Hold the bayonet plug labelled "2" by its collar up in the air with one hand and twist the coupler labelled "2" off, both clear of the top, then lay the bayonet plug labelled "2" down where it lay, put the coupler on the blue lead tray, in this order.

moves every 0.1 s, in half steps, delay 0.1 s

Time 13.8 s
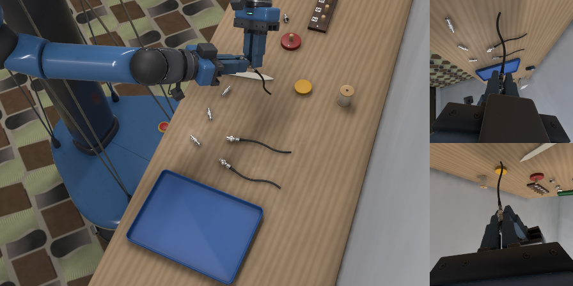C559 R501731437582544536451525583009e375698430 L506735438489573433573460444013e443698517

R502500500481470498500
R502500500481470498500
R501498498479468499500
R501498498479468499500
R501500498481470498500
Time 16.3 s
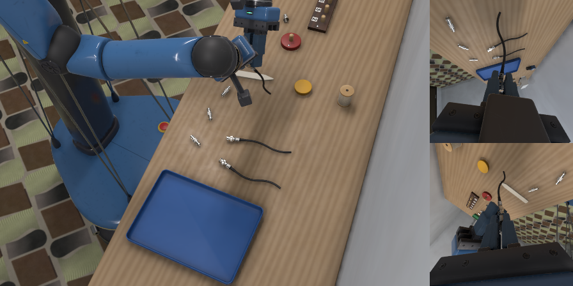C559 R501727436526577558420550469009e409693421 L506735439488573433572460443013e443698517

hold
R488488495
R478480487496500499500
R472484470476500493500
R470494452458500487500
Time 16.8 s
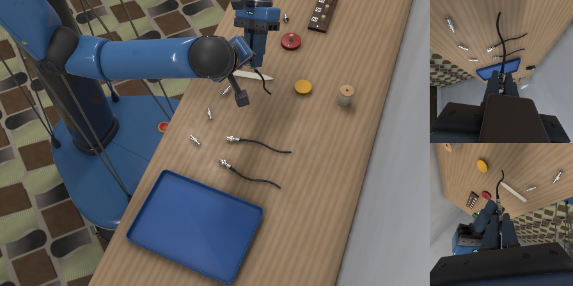C559 R498725434526579555420550467009e406694422 L506735438488573433572460443013e443698517

R467510430452500487500 L498500499508504492500
R467522411452500487500 L495502495518510481500
R467530403456498488500 L494506491528514473500
R468534401460500489500 L493510489535518465500
R471538402465500490500 L493516487536520463500
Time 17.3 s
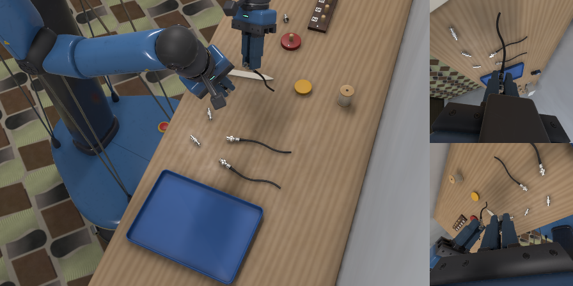C559 R488730409538591516426540446009e393697424 L504737437498586450558460429013e444698515

R473538404465500492500 L493520489536520463500
R476540405465500492500 L492526494538518462500
R476542407467500491500 L495532495538518462500
R474544407467500489500 L496542493536520463500
R474546407465500490500 L496550493536520463500
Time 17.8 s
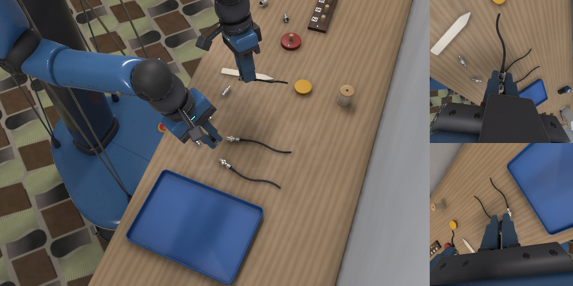C559 R482740386544589491429528436009e384698427 L503744435522595478533472410013e443697511

R476552409463500490500 L497562495536518463500
R479554410460500489500 L497574497535518465500
R479558419456500488500 L498576499530516470500
R481558428454502486500 L498572500521512477500
R487548454458502487500 L498560500513508487500
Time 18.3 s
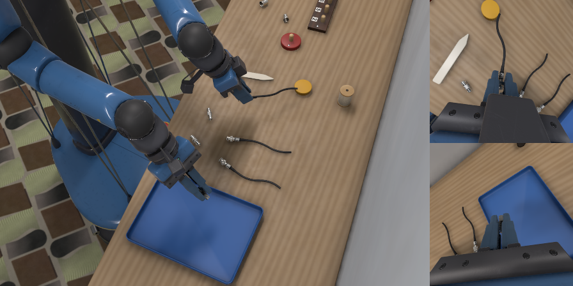C559 R476754362553575460431510428009e379698430 L502763433550587502512495401013e443696505

R493532479469500491500 L500546500506504492500
R499516494484498493500 L500534500503502497500
L500524500502502500521
R500502500498500500500 L498512500500500500500
hold
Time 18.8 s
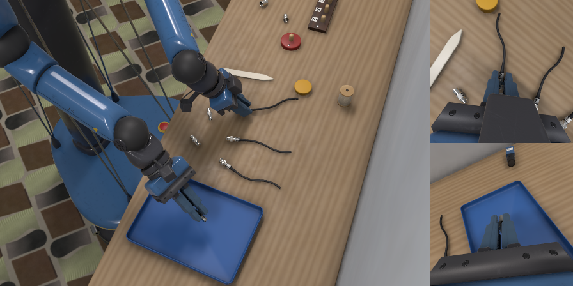C559 R474760358557563447432500427009e378698431 L502773434555584505508500400013e444695501

hold
R500498502 L500500502
hold
hold
R500500500
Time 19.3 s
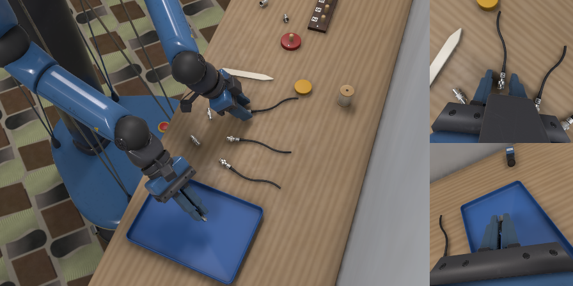C559 R474760358557563447432500427009e378698431 L502773434555584505508500400034e444696501

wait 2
R500516500 L499472502
R500532500 L497442505
R500538500 L492420510
R498538500 L489408515
R499534502 L490420517
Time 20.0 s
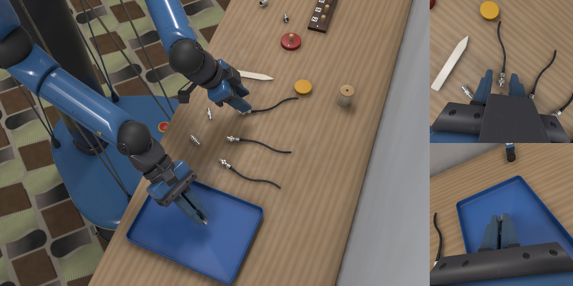C559 R475767358557563447432500427009e381698429 L501760435554584504508500400034e442697508

R500524502 L489444515
R500512500 L494470508
hold
hold
hold
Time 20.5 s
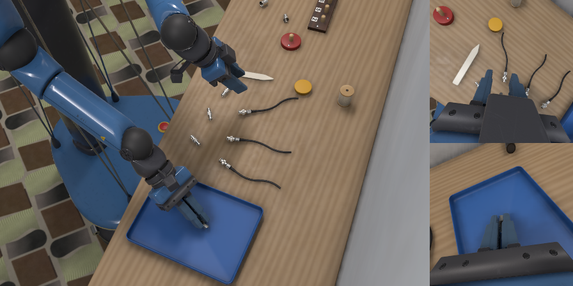C559 R474772358557563447432500427009e382698428 L499750438555584505508500400034e441697510

R500500500500500500520
hold
hold
hold
hold
hold
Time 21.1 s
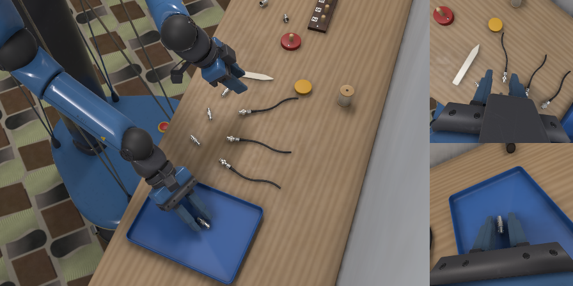C559 R474772358557563447432500427029e382698428 L499750438555584505508500400034e441697510

R499494502
R499472502
R495446503
R489420507
R484408512
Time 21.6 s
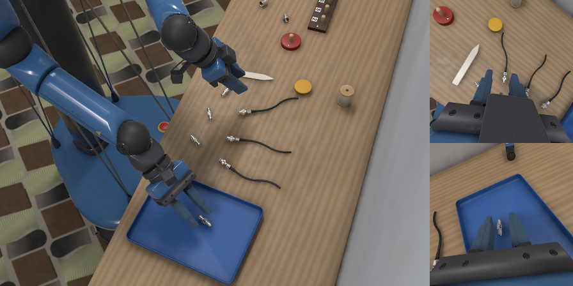C559 R473761359557563447432500427029e377698431 L499750438555584505508500400034e441697510

R484420512
R486444511
R493470506
hold
hold
